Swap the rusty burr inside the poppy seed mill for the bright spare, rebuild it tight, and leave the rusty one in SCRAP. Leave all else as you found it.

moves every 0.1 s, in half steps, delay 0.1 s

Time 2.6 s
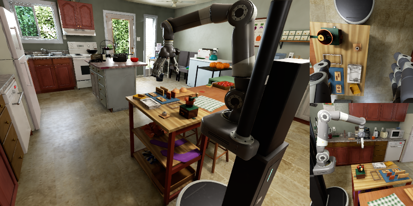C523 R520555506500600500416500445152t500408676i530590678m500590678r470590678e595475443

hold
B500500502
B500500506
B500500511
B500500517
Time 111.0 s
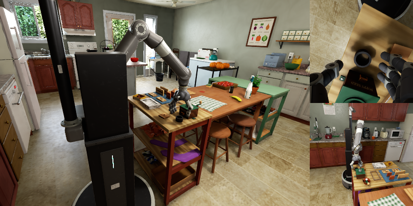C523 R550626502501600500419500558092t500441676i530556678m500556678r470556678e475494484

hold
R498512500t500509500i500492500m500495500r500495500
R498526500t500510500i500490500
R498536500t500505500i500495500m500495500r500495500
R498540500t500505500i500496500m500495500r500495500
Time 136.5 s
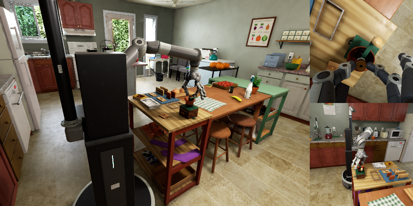C523 R570598525500600500576500435024t500475675i530600675m500522677r470595676e472519518

R500500500500606500500
R500500500500606500500
R502500500502606500500
R502500500500606500500e500550526
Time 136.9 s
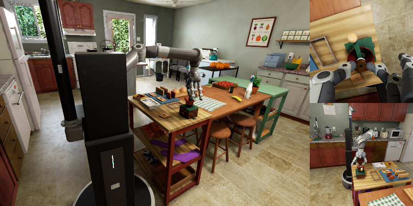C523 R570598525500600500504500400024t500475675i530600675m500522678r470595676e471528524

R500500500500604500500
R500500500500606500500
R500500500500606500500
R500500500500606500500e508552515
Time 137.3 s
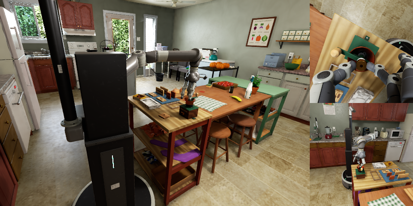C523 R570598525500600500430500428024t500475675i530600675m500522678r470595676e472539529

R500500498500606500500
R500500498500606500500
R500500498500606500500e513556508
R500500498500606500500
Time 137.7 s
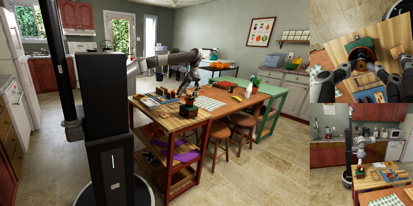C523 R570598525500600500400500502024t500475675i530600675m500522678r470595676e474551532

R500500500502606500500
R500500498502598500500
R500500500500560500500
R500500500500520500500
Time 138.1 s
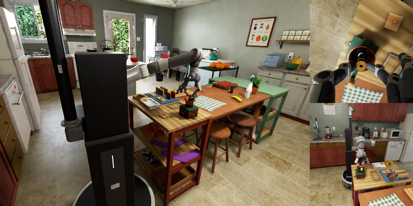C523 R570598525500600500423500564024t500475675i530600675m500522678r470595676e476560532

hold
hold
Rt500507498m500489497
Rt500499500m500499500
R498500500500498500500t500498500m500501500
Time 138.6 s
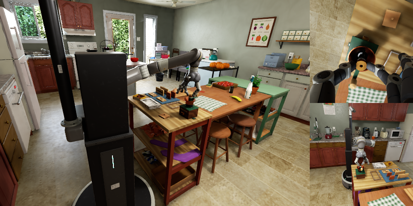C523 R570598525500600500424500565025t500474675i530600675m500523678r470595676e476560532

R500502500500488500500t500497500m500503500
R500502498500452500500t500497500m500504500
R500500498500412500500t500497500m500504500e490460499
R500498500500394500500t500498500i500505497m500504500r500505497
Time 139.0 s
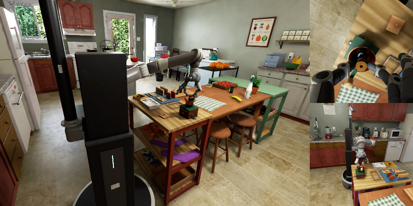C523 R570598525500600500406500533033t500471676i530600675m500526678r470595676e475555532

R500498500500392500500i500514491r500517491
R500498500500392498500t500499500i500519488r500522486e487452496
R498500500500394498500t500499500i500515489r500518488
R498500500498394500500i500511491r500514490
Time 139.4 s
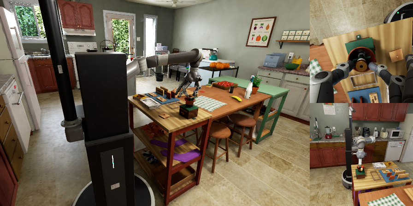C523 R570598525500600501412500452036t500469676i530617664m500529678r470615665e472544531

R500498500500392500500t500499500i500507494r500509493
R500498500500392500500i500505496e494452483
R500500500500394498500i500503498r500503498
R500500500500394498500
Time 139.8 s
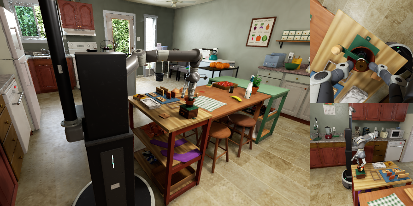C523 R570598525500600500477500403037t500469676i530624657m500529678r470624658e471532526

R500498500500394500500
R500498500500394500500e503458475
R500500500500394500500r500502498
R498500500500392500500
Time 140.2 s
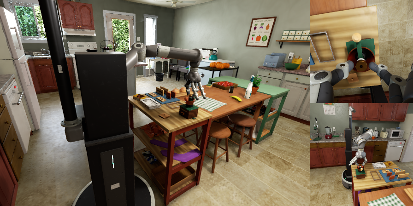C523 R570599525500600500556500417037t500469676i530624657m500529678r470623659e472522520

R500498498500392500500
R500500498500394500500e506468469
R500500500500394500500
R500500500500394500500
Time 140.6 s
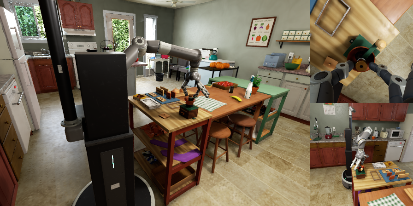C523 R570599525500600500599500486037t500469676i530624657m500529678r470623659e473514513

R500498500500392500500
R500500500500392500500e508478471
R500500500500394500500
R500500500500394500500
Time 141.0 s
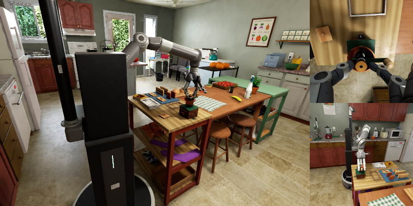C523 R570599525500600500577500564037t500469676i530624657m500529678r470623659e476509506

R500498500500392500500
R498500500500392500500
R500500500500394500500
R500500498500394500500e511490476
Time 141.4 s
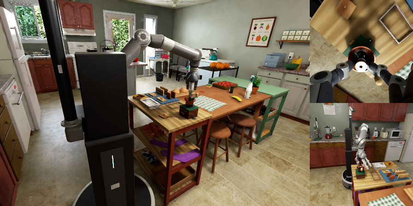C523 R570599525500600500505500600037t500469676i530624657m500529678r470623659e478505498

R500500498500394500500
R500500500500394500500
R500498500500400500500
R500500500500438500500
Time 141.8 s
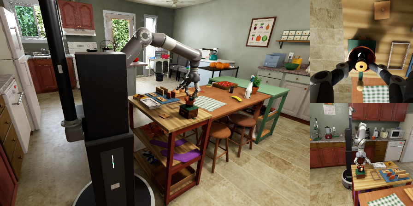C523 R570599525500600500431500572037t500469676i530624657m500529678r470623659e480503493

R500500502500480500500
R500500500
hold
Rt500504500m500495500r500502498
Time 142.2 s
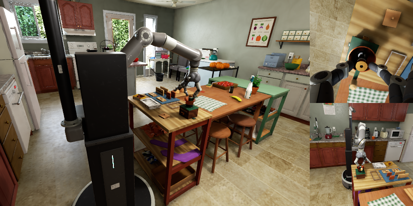C523 R570599525500600500425500566037t500469676i530624657m500529678r470623659e481502492

Rt500505500
R500500500500502500500m500495500
Rt500505500m500495500
R500500500500506500500t500504500m500499500
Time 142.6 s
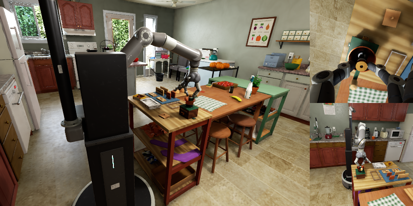C523 R570599525500600500425500566028t500473676i530624657m500524678r470622660e481503492

R500500500500518500500t500499500m500499499
R500500500500534500500t500505498i500499501m500490496r500501499
R500500500500564500500t500510496i500495504m500481493r500498502
R500500500500592500500t500515495i500491507m500476491r500494505
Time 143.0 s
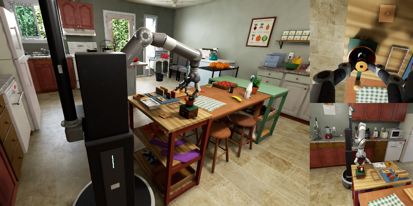C523 R570599525500600500448500585025t500475675i530623659m500523677r470621661e480503494

R500500500500604500500i500492507r500492506
R500498500500606500500i500492506r500491506e486512532
R500498500500606500500i500492506r500493505
R498500500500606500500i500492505r500492505
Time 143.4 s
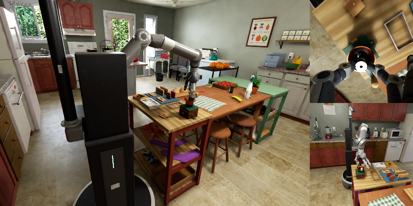C523 R570599525500600500526500597024t500475675i530612667m500522677r470611668e478506501

R498498500500606500500i500492505r500492505
R500498500500604500500i500493504
R500498500500604500500t500514495i500492504r500494503e486522534
R498500500500604500500
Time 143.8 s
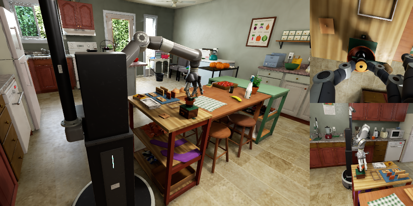C523 R570599525500600500588500547024t500475675i530603672m500522677r470603673e475510508

R498500500500604500500i500494503r500496502
R500498500500606500500i500494503r500495502
R500500500500606500500
R498500500500604500500e491534536
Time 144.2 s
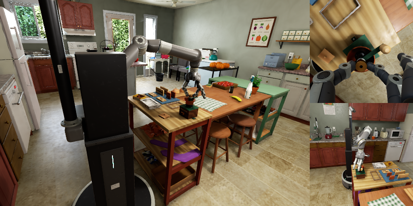C523 R570599525500600500595500468024t500475675i530596676m500522677r470597675e473516514

R500498500500604500500r500498501
R500500502500606500500
R500500502500604500500
R500498500500604500500e496544529
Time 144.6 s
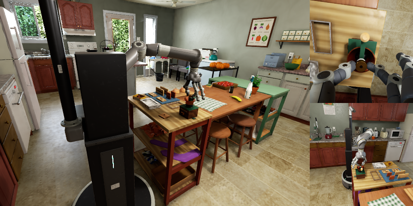C523 R570599525500600500542500409024t500475675i530595676m500522677r470595676e472524522

R500500502500604500500
R500500502500606500500
R500498500500606500500
R500500500500604500500e503550522
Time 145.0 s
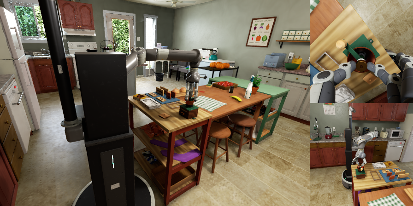C523 R570599525500600500463500407024t500475675i530595676m500522678r470595676e471534527

R500500500500604500500
R502500500500606500500
R502500500500606500500e510554513
R500500500500604500500
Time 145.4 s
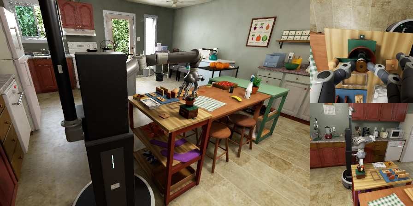C523 R570599525500600500407500463024t500475675i530595676m500522678r470595676e473546531

R500500500500604500500
R500500498502606500500
R500500498502606500500e514554502
R500498500500598500500
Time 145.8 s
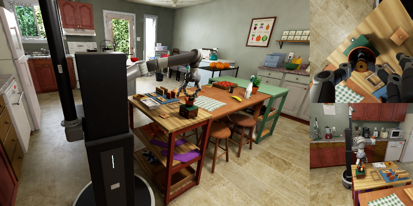C523 R570599525501600500410500543024t500475675i530595676m500522678r470595676e475557532

R500500500500560500500
hold
hold
hold
